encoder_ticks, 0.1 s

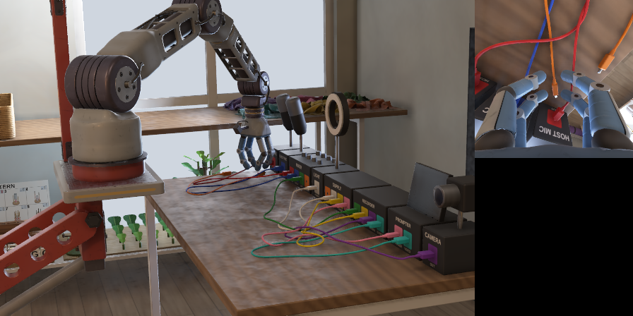R joints -45 65 65 0 49 -77, 773 507 40, 1 1 -100, -53 85 1, 22, tips 18 -19 147, 18 19 147, -18 19 147, -18 -19 147. Torso joints 446. Base. Camera 70 -1669 527, 28 94 -20, 96 -29 -3
1537,2793,2788,2051,2603,1172,22,18,-19,147,18,19,147,-18,19,147,-18,-19,147,446,0,0,2048

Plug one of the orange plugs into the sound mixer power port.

1536,2805,2785,2051,2593,1144,20,18,-17,147,18,17,147,-18,17,147,-18,-16,147,446,0,0,2048
